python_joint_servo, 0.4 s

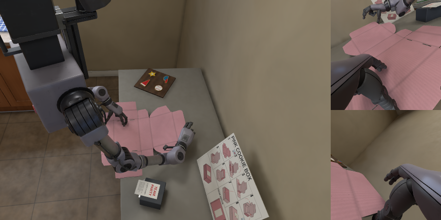R joints 12 5 48 -55 44 46, 587 -173 105, 65 39 -66, 53 39 75, 84, tips 15 -3 124, 25 96 126, 5 96 125, -11 40 66, -27 38 59. L joints -23 14 94 -127 56 130, 265 150 22, -20 -18 -96, -78 62 4, 96, tips 14 11 123, 26 -105 124, 5 -110 124, -11 -40 66, -27 -38 60. Torso joints 579. Base. Camera -33 -747 1252, 39 52 -76, 85 -52 8
right.servo_j([0.202, 0.081, 0.834, -0.959, 0.762, 0.801])
right.gripper.move(0.084)
right.move_thumb(0.015, -0.003, 0.124)
right.move_index(0.025, 0.096, 0.126)
right.move_middle(0.005, 0.096, 0.125)
right.move_ring(-0.011, 0.040, 0.066)
right.move_little(-0.027, 0.038, 0.059)
left.servo_j([-0.403, 0.251, 1.640, -2.222, 0.970, 2.262])
left.gripper.move(0.096)
left.move_thumb(0.014, 0.011, 0.123)
left.move_index(0.026, -0.105, 0.124)
left.move_middle(0.005, -0.110, 0.124)
left.move_ring(-0.011, -0.040, 0.066)
left.move_little(-0.027, -0.038, 0.060)
torso.move(0.579)
base.move(0.000, 0.000, 0.000)

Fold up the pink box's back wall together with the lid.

right.servo_j([0.066, 0.157, 1.286, -1.407, 0.723, 1.380])
right.gripper.move(0.083)
right.move_thumb(0.015, -0.002, 0.125)
left.servo_j([-0.401, 0.248, 1.632, -2.247, 0.986, 2.279])
left.move_thumb(0.015, 0.011, 0.123)
left.move_middle(0.005, -0.102, 0.127)
left.move_ring(-0.011, -0.039, 0.067)
left.move_little(-0.027, -0.038, 0.061)
